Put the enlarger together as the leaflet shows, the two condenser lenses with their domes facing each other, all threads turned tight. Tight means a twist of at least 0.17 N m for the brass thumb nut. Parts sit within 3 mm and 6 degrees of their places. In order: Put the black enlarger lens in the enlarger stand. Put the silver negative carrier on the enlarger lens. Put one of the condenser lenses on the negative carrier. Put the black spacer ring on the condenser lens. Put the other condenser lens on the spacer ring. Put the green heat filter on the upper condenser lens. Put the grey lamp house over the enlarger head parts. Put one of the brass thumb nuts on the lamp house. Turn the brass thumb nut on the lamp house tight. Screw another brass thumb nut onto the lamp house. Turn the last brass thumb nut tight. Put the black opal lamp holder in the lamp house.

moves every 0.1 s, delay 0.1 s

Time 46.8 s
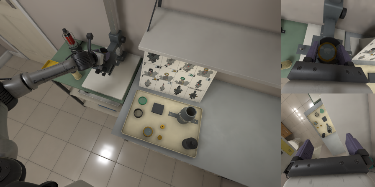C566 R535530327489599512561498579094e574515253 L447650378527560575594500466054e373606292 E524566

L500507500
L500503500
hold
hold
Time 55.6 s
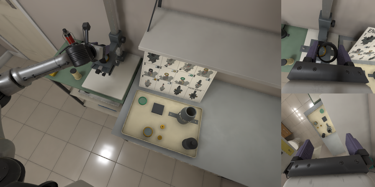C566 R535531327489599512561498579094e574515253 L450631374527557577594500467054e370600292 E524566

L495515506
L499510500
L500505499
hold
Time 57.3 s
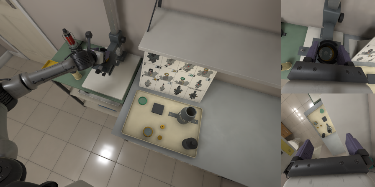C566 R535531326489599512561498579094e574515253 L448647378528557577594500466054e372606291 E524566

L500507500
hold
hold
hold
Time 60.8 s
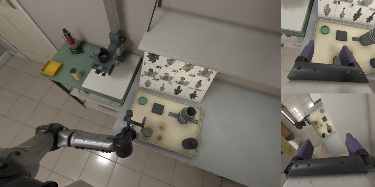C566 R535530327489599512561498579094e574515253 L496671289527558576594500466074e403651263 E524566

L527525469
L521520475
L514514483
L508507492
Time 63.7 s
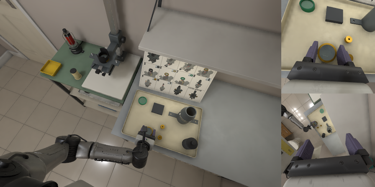C566 R535531327489599512561498579094e574515253 L511696279528559576594500465055e418658253 E524566

L500500500500500500490
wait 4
L500493500
L499485501
L498473504
L495464509
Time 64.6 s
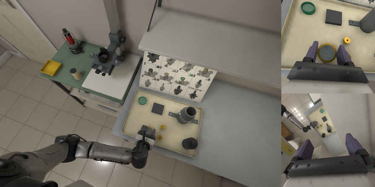C566 R535531327489599512561498579094e574515253 L511692279528559575594500465055e417658254 E524566

L487461520
L479464531
L475468539
L474471541
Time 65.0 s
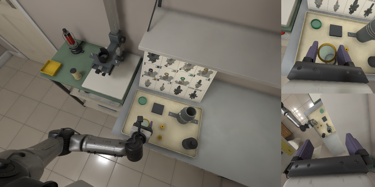C566 R535530327489599512561498579094e574515253 L504677289528559575594500465055e412655260 E524566

L473472542
L472473543
L473473542
L473473542
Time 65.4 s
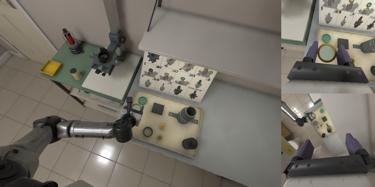C566 R535531327489599512561498579094e574515253 L493665307528559575594500465055e400646271 E524566

L473472542500499500500
L473472542
L473473541
L473473542
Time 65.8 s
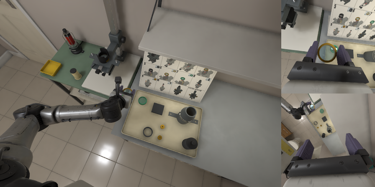C566 R535531326489599512561498579094e574515253 L482653324528559576594500466055e389634281 E524566

L472473543
L472475543
L472476543
L472477543
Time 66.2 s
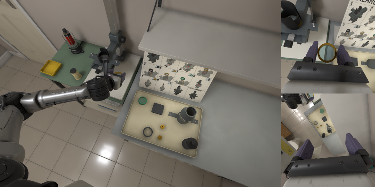C566 R535531327489599512561498579094e574515253 L470643343528559576594500466055e379620288 E524566

L471478544
L470480545
L470483545
L471486544
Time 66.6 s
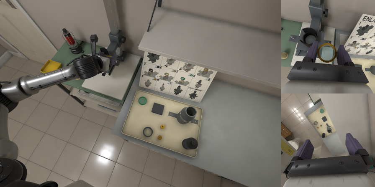C566 R535531327489599512561498579094e574515253 L458634362528559576594500466055e372607291 E524566

L474494539
L479503532
L488511518
L495514507
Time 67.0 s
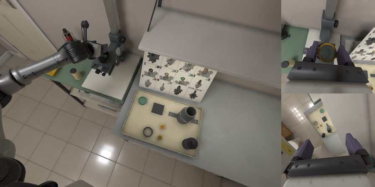C566 R535531326489599512561498579094e574515253 L448633377528559576594500466055e370601292 E524566

L499511501
hold
hold
hold
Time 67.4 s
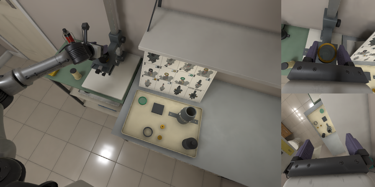C566 R535530327489599512561498579094e574515253 L447636378528559576594500466055e371603292 E524566

hold
L500502500
L500505500
L501507499
L501508499
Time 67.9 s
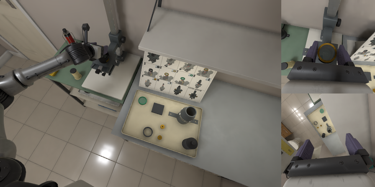C566 R535531326489599512561498579094e574515253 L447637378528559576594500466055e371603292 E524566

L500509500
L499510500
L500511500
L500511500
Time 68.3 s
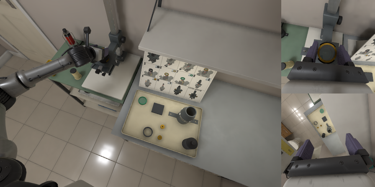C566 R535531327489599512561498579094e574515253 L447641378528559576594500466055e372605292 E524566

L500508500
L500505500
L500503500
hold
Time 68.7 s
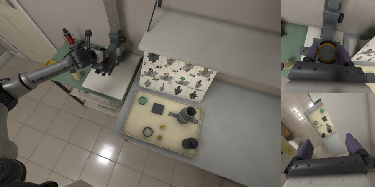C566 R535531327489599512561498579094e574515253 L447645378528559576594500466055e372606291 E524566

hold
L500500500500500500513
hold
hold
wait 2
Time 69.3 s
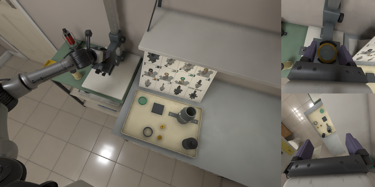C566 R535531327489599512561498579094e574515253 L447645378528559576594500466067e372606291 E524566

hold
L500499499
L498495496
L496490491
L495482484
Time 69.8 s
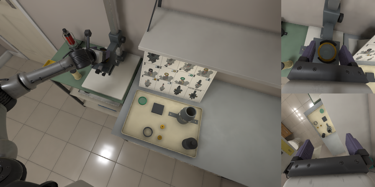C566 R535530327489599512561498579094e574515253 L447643377528559576594500466068e372606291 E524566

L495478476500500500506
L501481466500499500500
L510491457501498500500
L522506455501498500500
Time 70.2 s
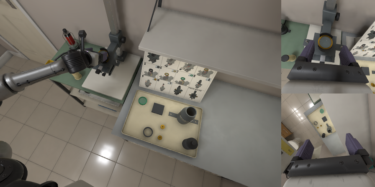C566 R535531327488599512561498579094e574515253 L446635365527559576594500467074e365599288 E524566

L530519458501497499500e512532495
L535527463502497499500e521544495
L536531467502497500500
L536533472501497500500
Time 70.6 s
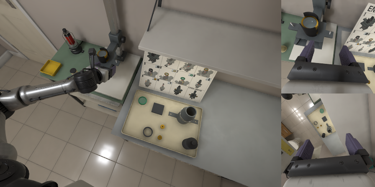C566 R535530326489599512561498579094e574515253 L459643348524557579596500471074e369610285 E524566

L537535475501497499500
L538537478502497499500
L538538479502497500500
L538538480501497500500
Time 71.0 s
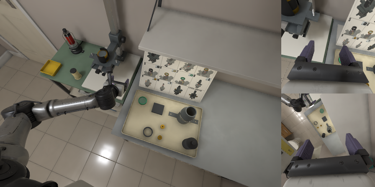C566 R535530327489599512561498579094e574515253 L474658338521555581597500475074e383629282 E524566

L538538481501497500500
L537538481502497499500
L537538481502497499500
L534535482501497500500
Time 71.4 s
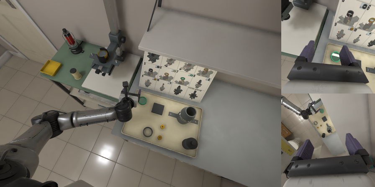C566 R535530327489599512561498579094e574515253 L490675329517553583598500480074e400644276 E524566

L530529485501498500500
L521521490
L513514493500499500500
L506507497
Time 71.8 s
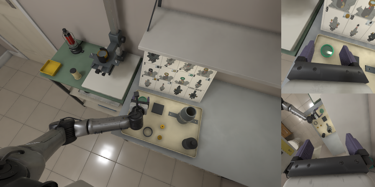C566 R535530326489599512561498579094e574515253 L501686324515551584598500482074e414651270 E524566

hold
hold
hold
hold
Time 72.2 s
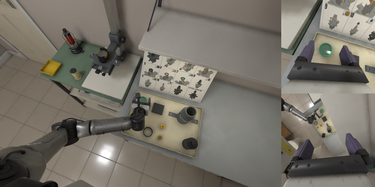C566 R535530327489599512561498579094e574515253 L503687323514552584599500483074e416652269 E524566

L500503504500500500496
L501507508
L502513512
L502517512
L501519509
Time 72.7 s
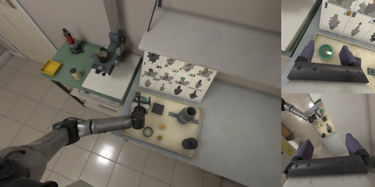C566 R535530327489599512561498579094e574515253 L503690326514552584599500483074e418652270 E524566

L500519504
L500516501
L500512499
L500507499
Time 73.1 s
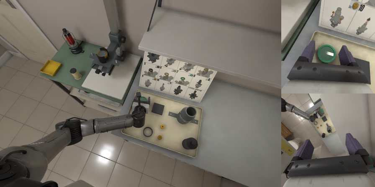C566 R535530326489599512561498579094e574515253 L503698329514551585599500483070e420653270 E524566

hold
hold
L500500500500500499460
L500500500500500499460
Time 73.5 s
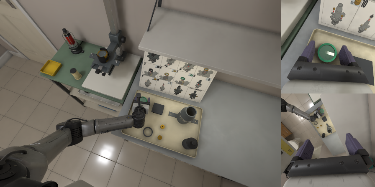C566 R535530327489599512561498579094e574515253 L503699329515552584599500483070e421653270 E524566

L500500500500500500460
hold
L500500500500500500460
L500500500500500500460
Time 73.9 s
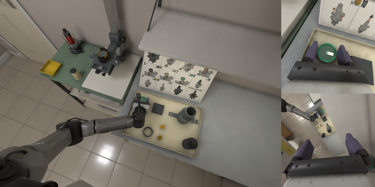C566 R535530327489599512561498579094e574515253 L503699329515551584599500483055e421653269 E524566

L500500500500500500490
L500500500500500500490
L500500500500500500490
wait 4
L500494500
L499486501
L497475503500501500500
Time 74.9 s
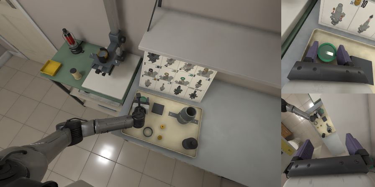C566 R535530326489599512561498579094e574515253 L503699328515551584599500483054e420653270 E524566

L494466506
L487460512500501500500
L481458518500501500500
L476458522500502500500
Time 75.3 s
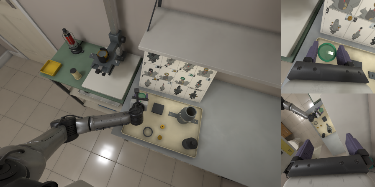C566 R535530326489599512561498579094e574515253 L500686331516552584598500482054e414650273 E524566

L473460524501503500500
L472462524
L472461525500502500500
L473461524500503500500
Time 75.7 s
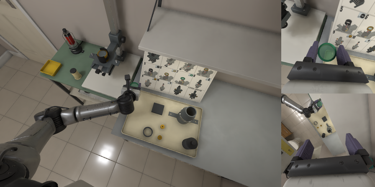C566 R535530326489599512561498579094e574515253 L489668341519551584598500479054e402641281 E524566

L472461525500503500500
L472462525500502500500
L472462525500502500500
L471462525500503500500
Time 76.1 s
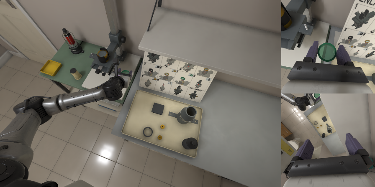C566 R535530327489599512561498579094e574515253 L478652351522552583597500475054e390629288 E524566

L470464526500503500500
L469468528500503500500
L466471529500503500500
L464477531500503500500
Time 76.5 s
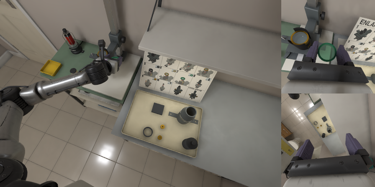C566 R535530327489599512561498579094e574515253 L465637362525552582596500471054e379615292 E524566

L464484531500503500500
L469498527500503500500
L476511520
L487517511501501500500
